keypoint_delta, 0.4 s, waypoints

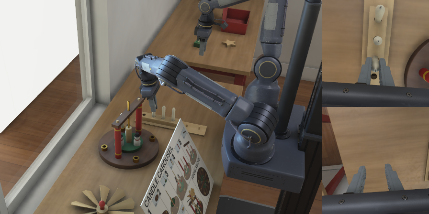R 231 862 1701, 0 100 0, -29 0 -96, 36. L 15 1036 1474, 19 98 -6, -29 0 -96, 13. Base. Camera 1873, 2 57 82, 100 -4 0

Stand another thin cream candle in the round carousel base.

R500500500500500500500500500 L487455494500501505498501496 B500500500
